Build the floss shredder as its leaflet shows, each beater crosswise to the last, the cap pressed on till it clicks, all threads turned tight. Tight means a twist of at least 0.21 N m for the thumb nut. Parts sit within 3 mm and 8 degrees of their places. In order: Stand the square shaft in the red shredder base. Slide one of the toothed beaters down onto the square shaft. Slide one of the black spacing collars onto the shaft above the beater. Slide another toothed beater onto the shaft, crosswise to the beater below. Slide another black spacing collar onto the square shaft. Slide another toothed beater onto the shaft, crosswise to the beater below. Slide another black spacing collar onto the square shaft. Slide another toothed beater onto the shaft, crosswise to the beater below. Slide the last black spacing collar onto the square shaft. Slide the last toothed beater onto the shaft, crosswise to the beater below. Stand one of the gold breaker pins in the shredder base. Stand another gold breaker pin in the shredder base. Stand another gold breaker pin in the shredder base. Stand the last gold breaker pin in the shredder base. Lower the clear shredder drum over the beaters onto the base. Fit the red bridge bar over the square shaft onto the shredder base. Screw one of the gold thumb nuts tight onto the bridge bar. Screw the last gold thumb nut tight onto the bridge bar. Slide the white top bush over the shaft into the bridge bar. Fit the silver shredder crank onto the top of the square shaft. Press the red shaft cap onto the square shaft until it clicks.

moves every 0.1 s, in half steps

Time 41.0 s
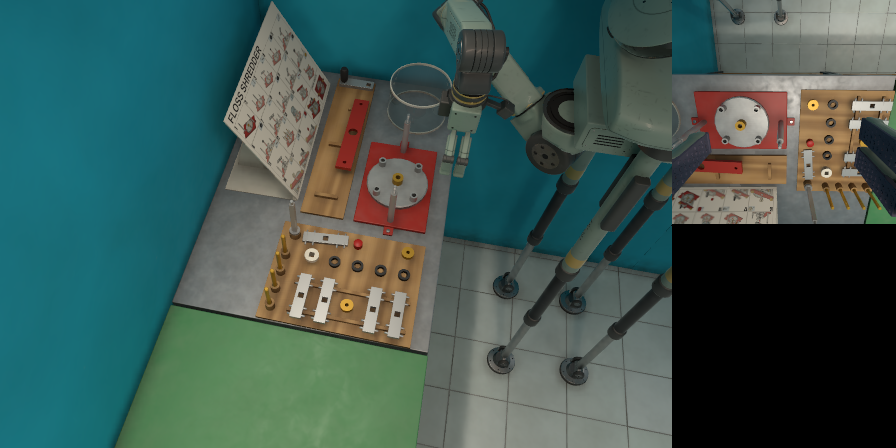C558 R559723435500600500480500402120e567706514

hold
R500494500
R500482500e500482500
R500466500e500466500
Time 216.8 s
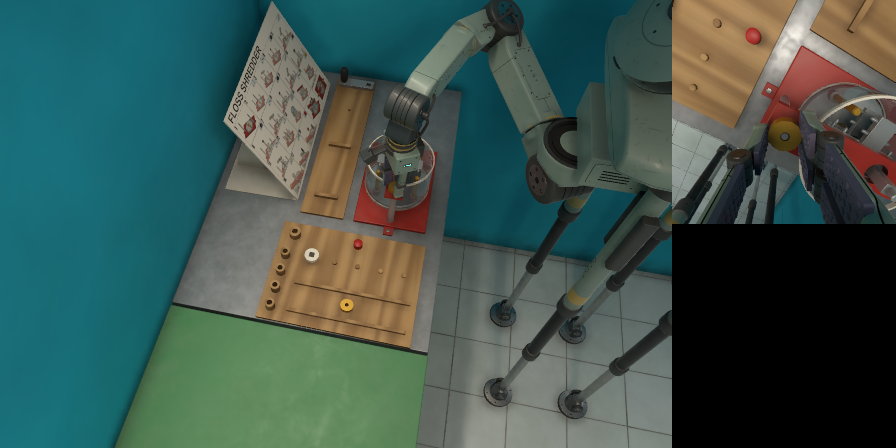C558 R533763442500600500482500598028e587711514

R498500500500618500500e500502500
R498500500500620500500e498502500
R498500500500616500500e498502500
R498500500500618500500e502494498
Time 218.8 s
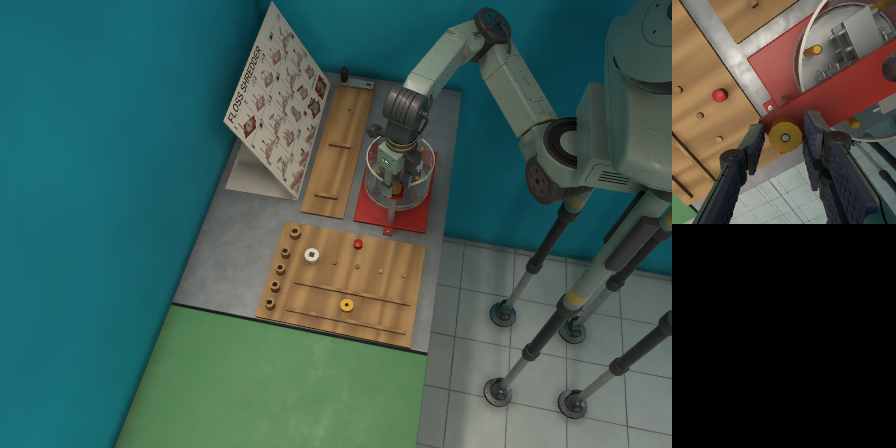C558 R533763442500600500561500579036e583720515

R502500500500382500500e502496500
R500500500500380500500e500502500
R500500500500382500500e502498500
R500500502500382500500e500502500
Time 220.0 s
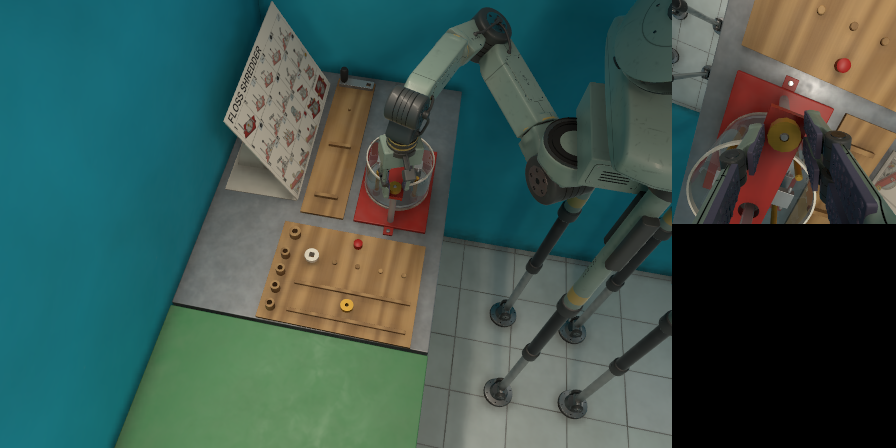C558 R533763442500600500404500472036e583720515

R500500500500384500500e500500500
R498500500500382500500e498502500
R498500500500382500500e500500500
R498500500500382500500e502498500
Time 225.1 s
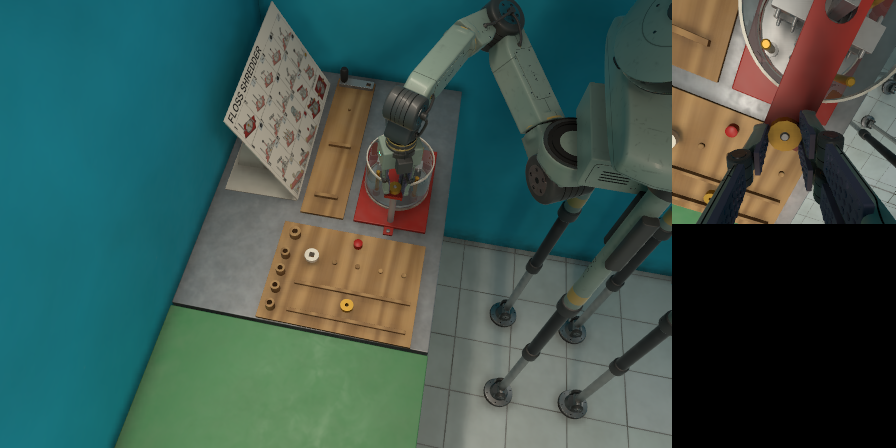C558 R533764442500600500600500509027e588710513

R500500500500568500510
R500500500500538500509
hold
hold
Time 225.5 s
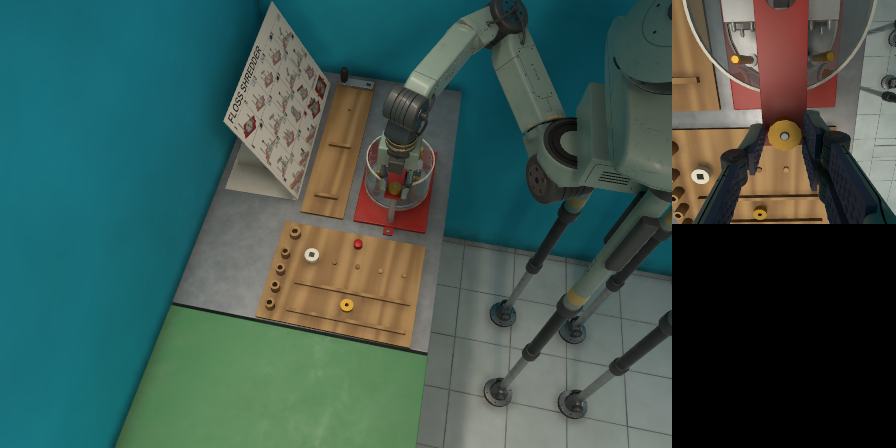C558 R533764442500600500597500477037e589709513

R500500502500492500500
R500500500500454500500e485530508
R500500500500410500500
R500502498500386500500
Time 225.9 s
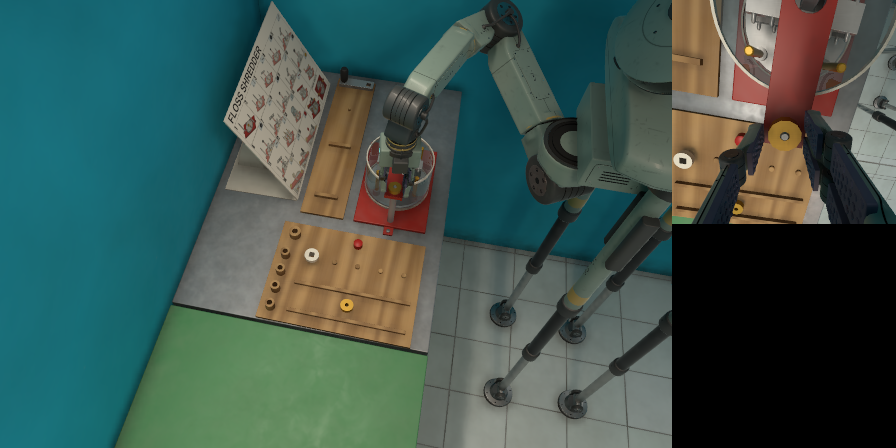C558 R533763442500600500600500507037e586714514

R500502500500382500500
R502500498500382500500e486526504
R500500500500382500500e498502500
R502500500500382500500e500500500
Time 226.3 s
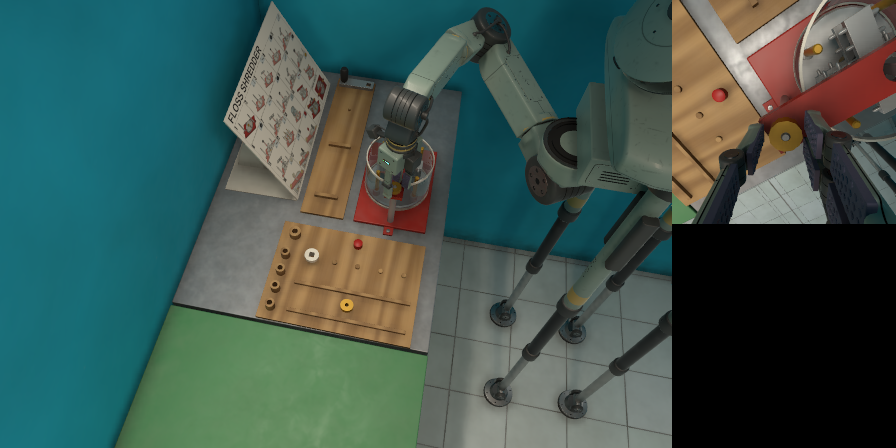C558 R533764442500600500561500580037e583720515

R502500500500384500500e502498500
R500500500500382500500e500500500
R500500502500384500500e500500500
R500500502500384500500e502500502
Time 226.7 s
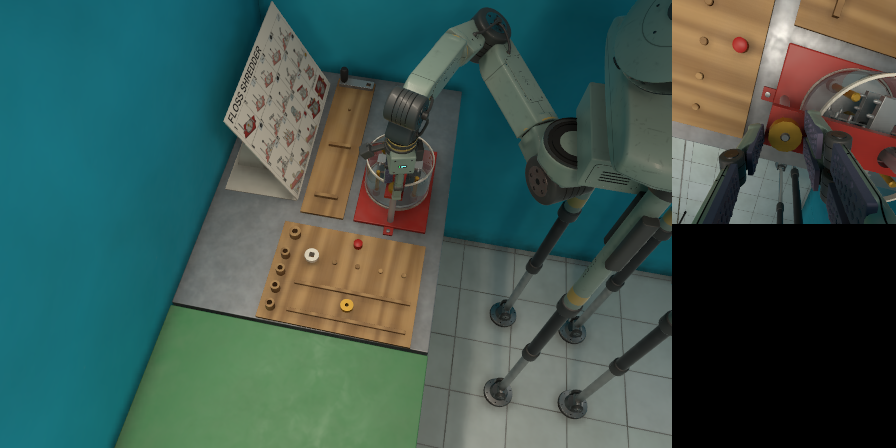C558 R533764442500600500483500598037e583720515

R500500500500382500500e500504502
R500500500500382500500e502496500
R500500500500384500500e503502504
R500500502500382500500e502500502
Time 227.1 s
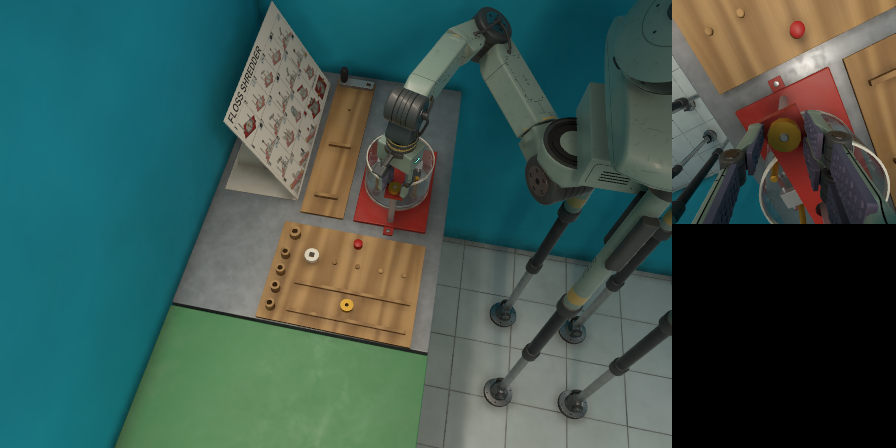C558 R533764442500600500415500553037e583720515

R500500502500382500500e502500502
R500500500500380500500e500504502
R500500500500384500500e502498500
R500500500500380500500e500502500
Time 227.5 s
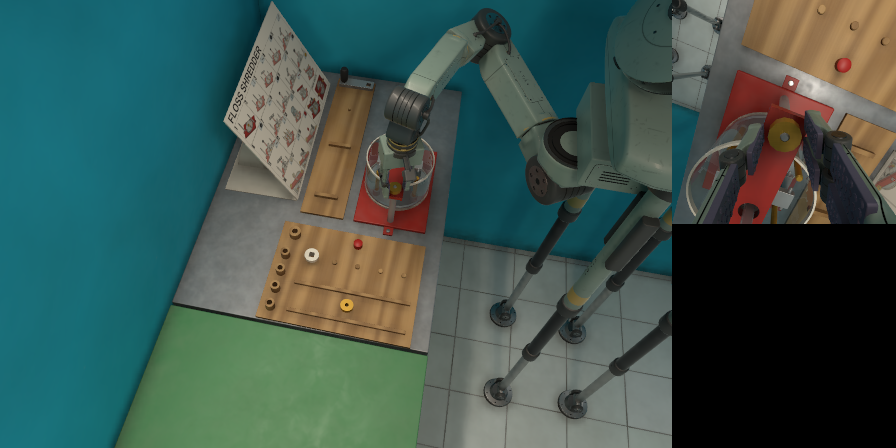C558 R533764442500600500404500472037e583721515

R498500500500384500500e500500500
R500500500500382500500e500500500
R498500500500384500500e498502500
R500500500500384500500e502496500
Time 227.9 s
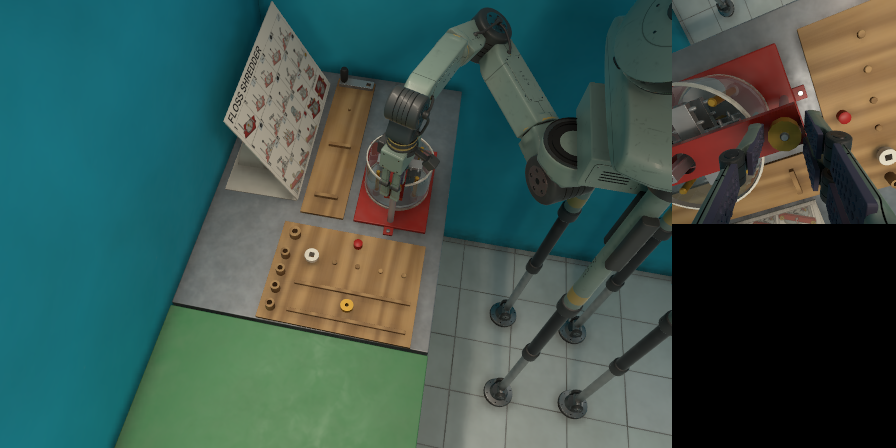C558 R533764442500600500456500410037e583721515

R500500500500382500500e498502498
R500500500500380500500e500500500
R498500500500386500500
R498500500500404500500e484528500
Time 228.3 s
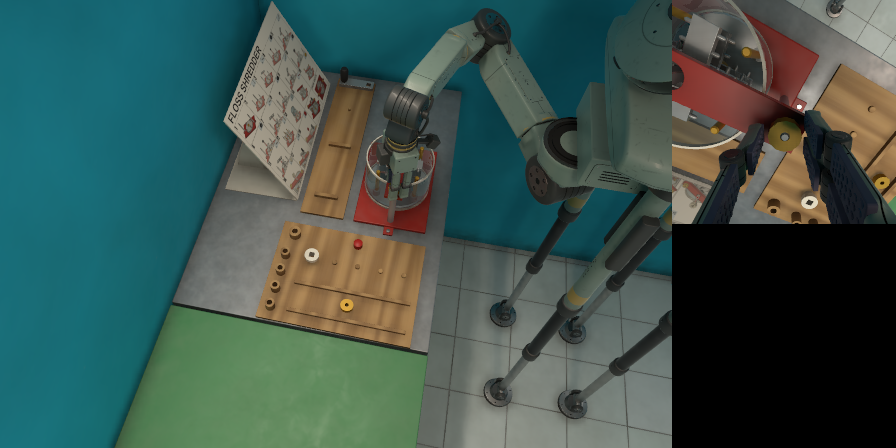C558 R533764442500600500536500407037e583722516

R500500498500430500500
R500500498500462500500
hold
hold
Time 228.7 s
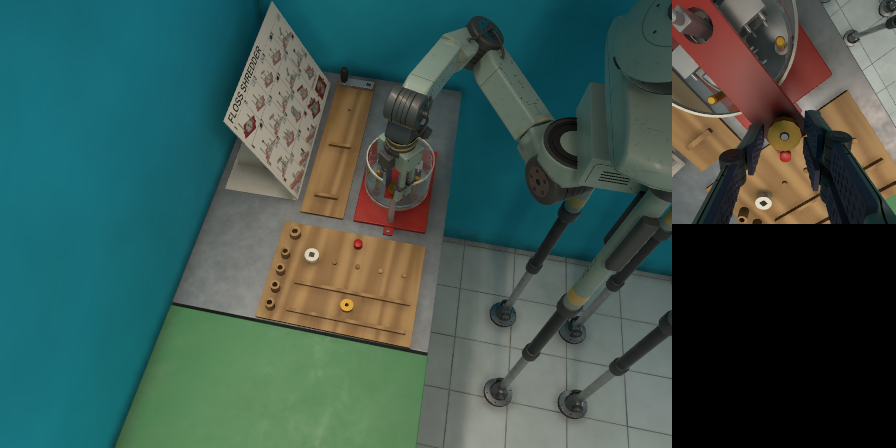C558 R533764442500600499565499424037e580726516

R500500500500502500484
hold
hold
hold
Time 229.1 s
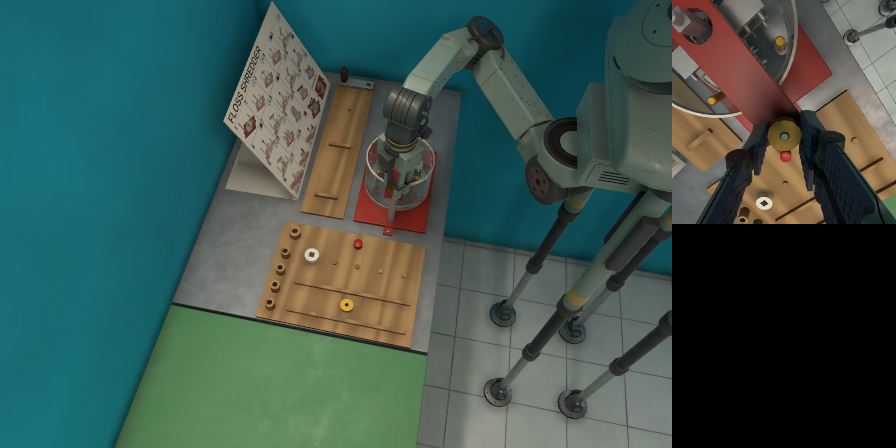C558 R533764442500600499564499423028e580726516

hold
hold
hold
R500500500500500500490
hold
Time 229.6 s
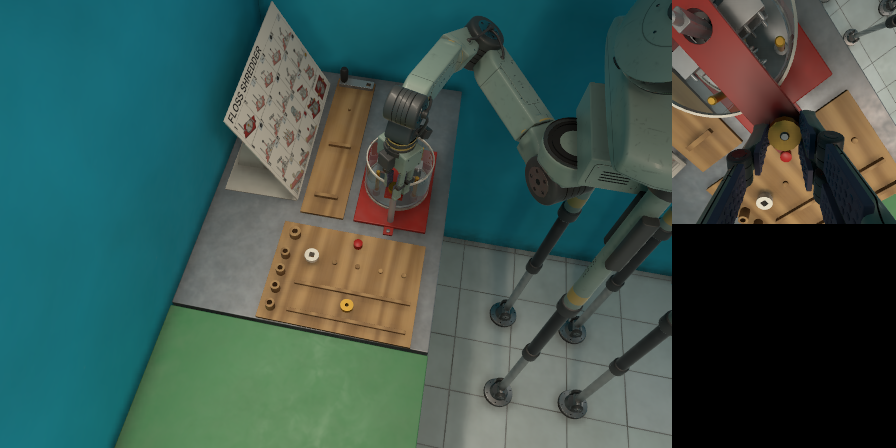C558 R533764442500600499564499423028e580726516

hold
hold
hold
R500500502500544500500
R500500502500590500500
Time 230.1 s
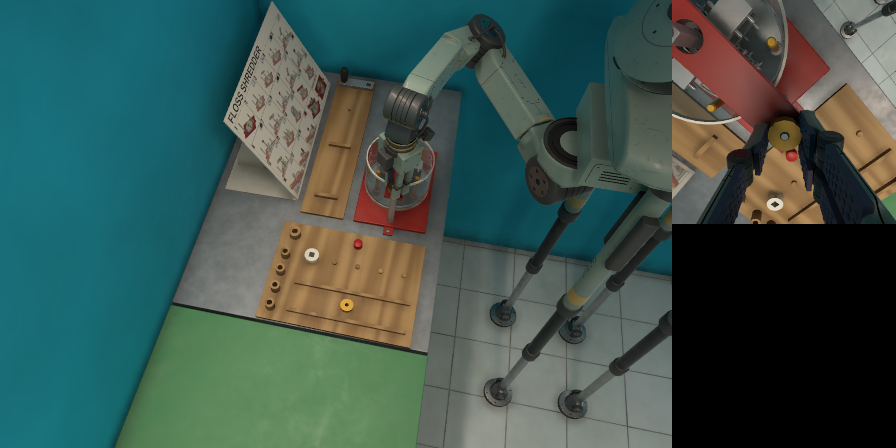C558 R533764442500600499548499412027e581725516

R500500502502612500500e530442496
R502500502500616500500
R502500500500614500500
R502500500502614500500e515466494
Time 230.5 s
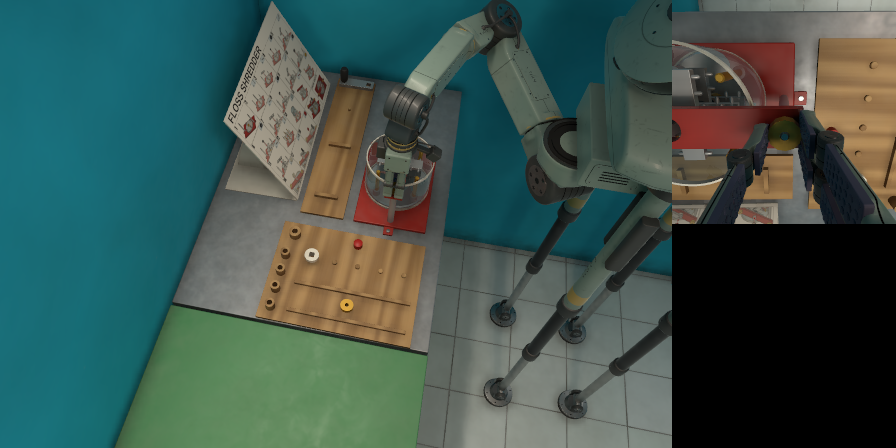C558 R533764442500600500469499405027e587714514

R502500500500614500500e507480495
R502500500500612500500e502494498
R502500500500616500500e494508501
R502500498500616500500e496506501
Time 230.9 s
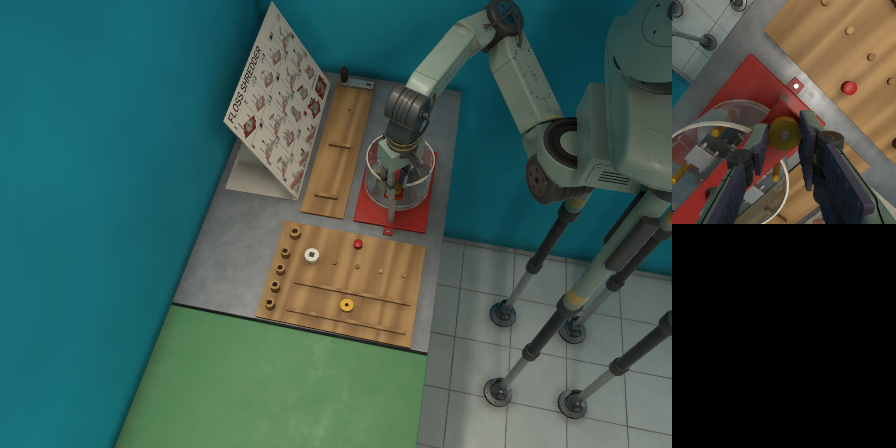C558 R533764443499600500410500457027e588712514

R502500498500614500500e498500498
R500500498500614500500e498500500
R500500498498614500500e502494498
R500500498498616500500e500500500
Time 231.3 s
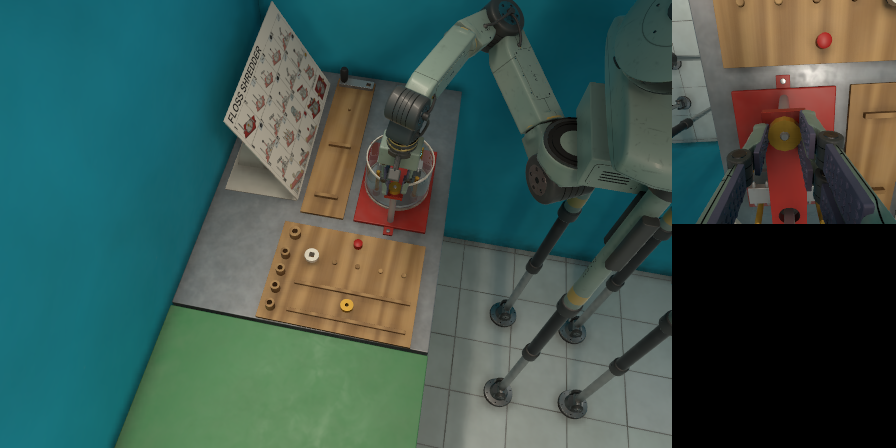C558 R534764442500600500406500535027e588712514

R500500498500616500500e500496498
R500500498500616500500e498500498
R500500498500616500500e494508501
R500500500500612500500e498502500
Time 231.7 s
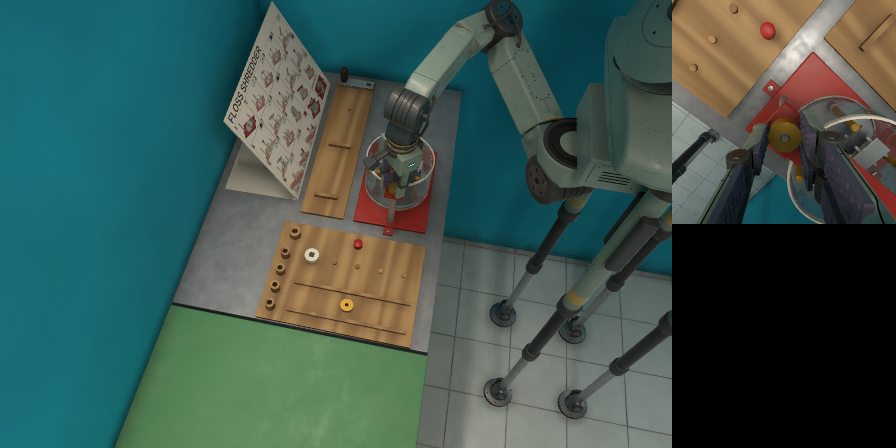C558 R533764442500600500461500592028e587712514

R500500500500596500500e496506503
R502500500500570500500e498504502
R502500498500540500500
hold
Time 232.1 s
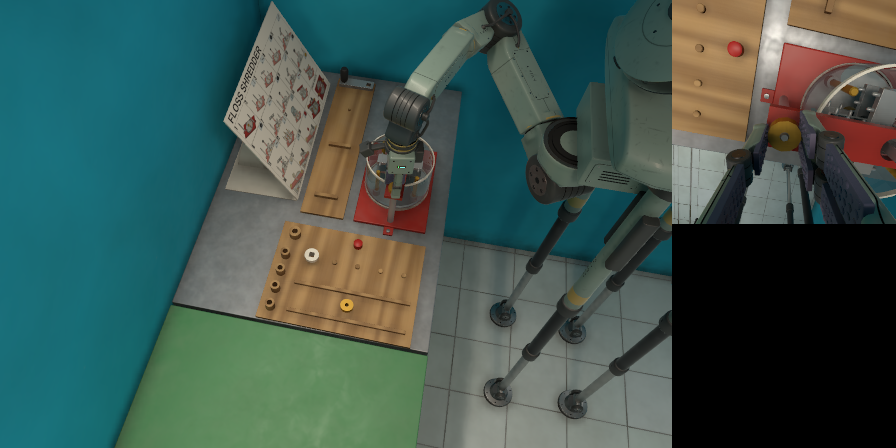C558 R533764442500600501502499600028e587712514

R500500500
hold
R500500500498500500510
hold
hold
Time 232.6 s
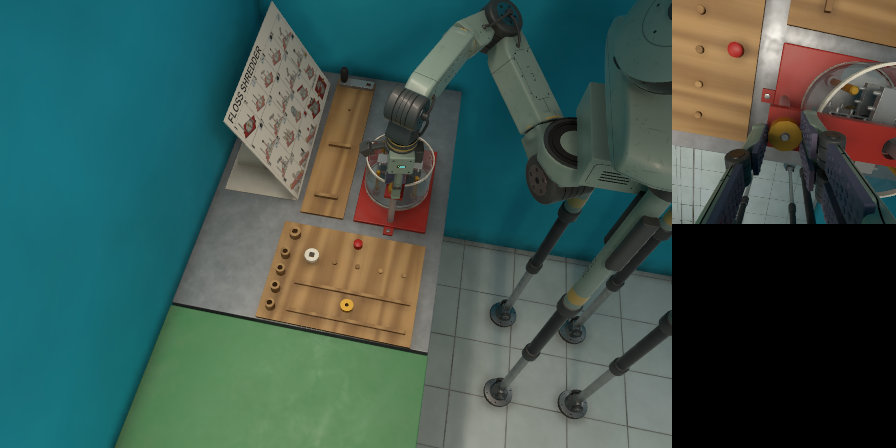C558 R533764442500600500502500600033e587712514

hold
R500496498
R497474496
R497454490500498500500
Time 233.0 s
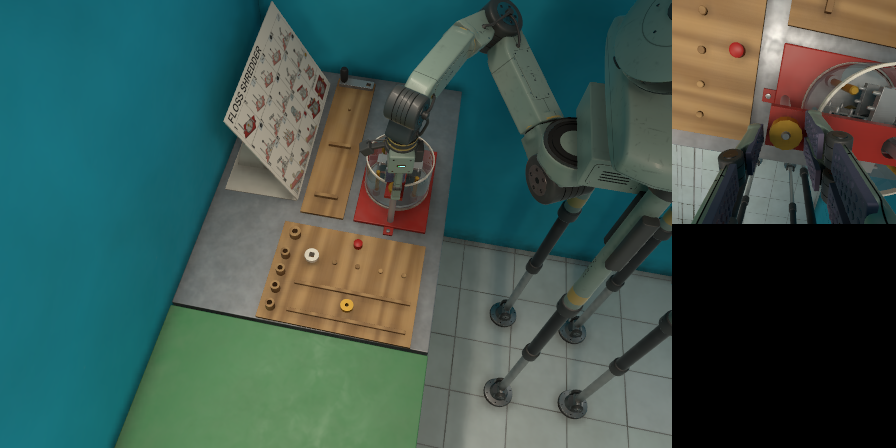C558 R533762442500600500502500600038e587712514

R491456483500490500500
R488476473502482500500
R480498460500472500500
R476512447500466500500
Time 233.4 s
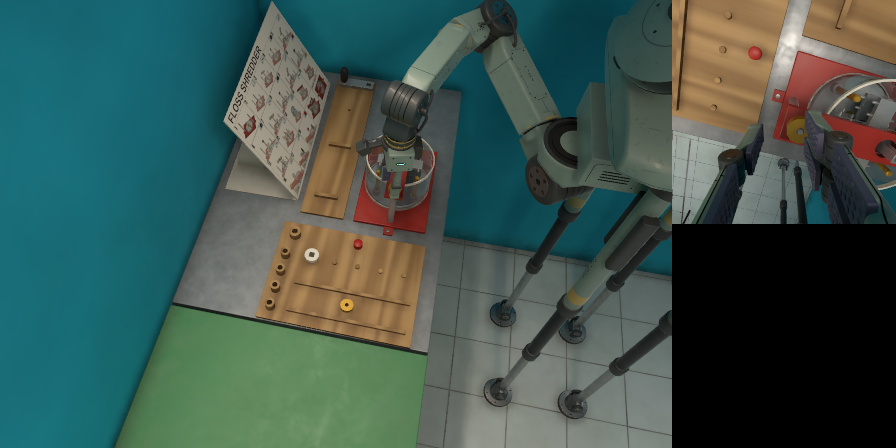C558 R531756436500600500490500599038e581709510

R473522441500464500500
R471528440500462500503
R471532440500462500500
R471536440500462500500
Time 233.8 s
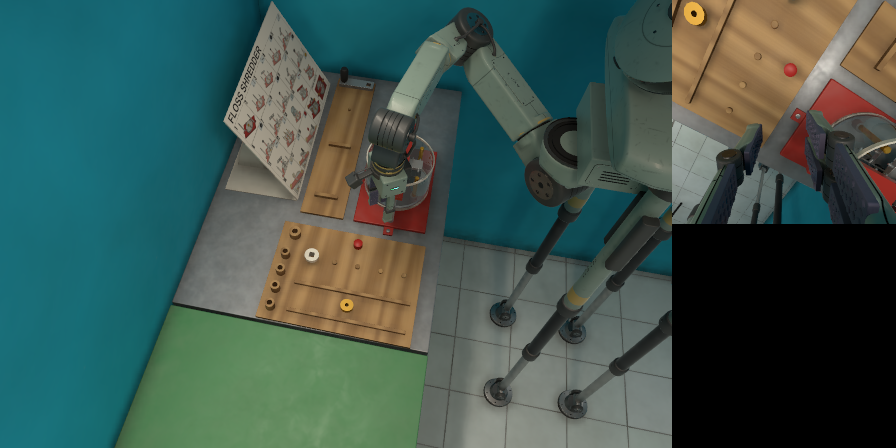C558 R525761424501600500464500593041e568712502

R473538439500462502500
R471540438498462502500
R470540436498462500500
R471540438498460500500
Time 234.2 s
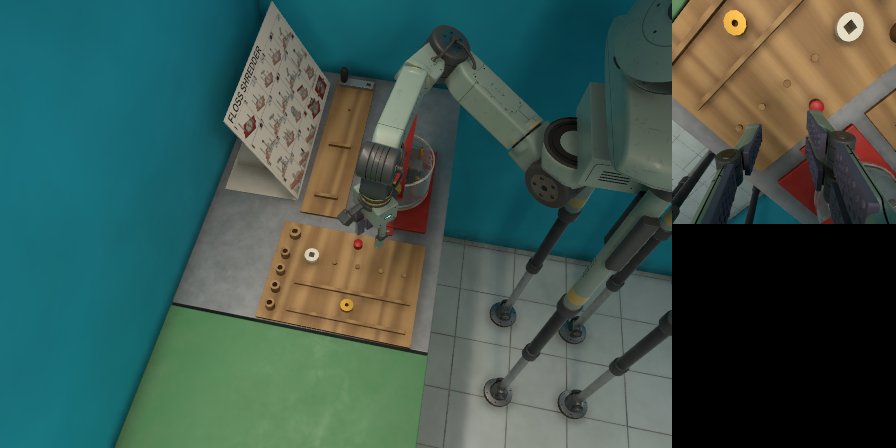C558 R519770411501600500440500580041e555717493

R471538440500462502503
R471538440500462502500
R473538437498462500500
R473538437498462500500
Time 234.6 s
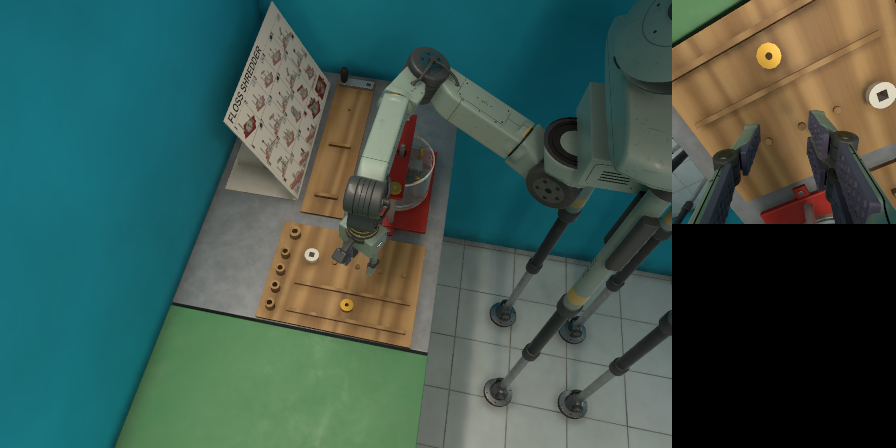C558 R513778398501600500420500560044e545722482

R471538440498462502500
R473536441500464502500
R476532449500470500500
R482524462500478500500
